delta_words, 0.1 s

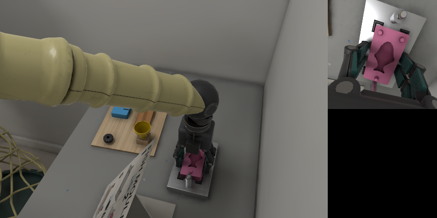R 67 668 459, 1 100 0, 96 -1 -28, 66. Camera 711, -2 71 70, 100 2 0

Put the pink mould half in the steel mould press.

R left 3 away 1 tipaway 0
